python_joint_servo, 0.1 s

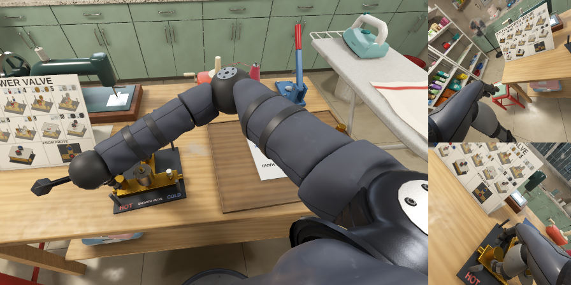R joints 84 6 -103 97 46 -86 105, 509 61 80, 0 0 -100, 99 -12 0, 33, tips 14 22 124, 24 70 125, 6 71 125, -10 41 59, -22 40 54. L joints -38 62 86 133 86 -104 23, 291 466 314, 0 0 -100, -98 -18 0, 96, tips 15 12 123, 21 -106 124, 4 -106 125, -13 -107 122, -28 -104 102. Torso joints 646. Base. Head -30 50. Camera 117 -39 593, 56 -32 -77, -50 -87 0
right.servo_j([1.463, 0.113, -1.799, 1.700, 0.796, -1.494, 1.832])
right.gripper.move(0.033)
right.move_thumb(0.014, 0.022, 0.124)
right.move_index(0.024, 0.070, 0.125)
right.move_middle(0.006, 0.071, 0.125)
right.move_ring(-0.010, 0.041, 0.059)
right.move_little(-0.022, 0.040, 0.054)
left.servo_j([-0.661, 1.088, 1.506, 2.328, 1.494, -1.819, 0.405])
left.gripper.move(0.096)
left.move_thumb(0.015, 0.012, 0.123)
left.move_index(0.021, -0.106, 0.124)
left.move_middle(0.004, -0.106, 0.125)
left.move_ring(-0.013, -0.107, 0.122)
left.move_little(-0.028, -0.104, 0.102)
torso.move(0.646)
base.move(0.000, 0.000, 0.000)
head.move(-0.525, 0.874)

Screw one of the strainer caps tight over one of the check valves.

right.servo_j([1.494, 0.247, -1.834, 1.780, 0.771, -1.153, 1.437])
right.move_middle(0.005, 0.070, 0.125)
right.move_ring(-0.010, 0.040, 0.062)
right.move_little(-0.022, 0.040, 0.056)
left.servo_j([-0.661, 1.087, 1.505, 2.329, 1.492, -1.818, 0.405])
base.move(0.000, 0.000, -0.001)
